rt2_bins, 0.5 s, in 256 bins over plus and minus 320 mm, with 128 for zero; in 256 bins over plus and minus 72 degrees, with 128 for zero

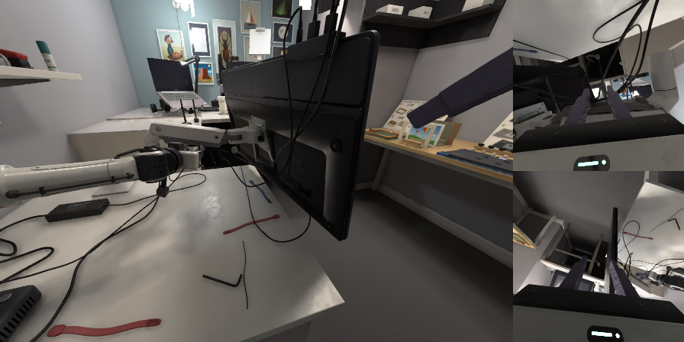R 437 -208 371, 72 21 -66, -42 89 -18, 56. L 723 311 184, 97 11 -23, -10 99 9, 42. Base. Head 7 26. Camera 162 11 399, 89 11 -44, 12 -99 0

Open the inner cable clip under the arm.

0 128 128 128 128 128 128 144 113 126 129 127 127 128 171 128 128 128 128 128
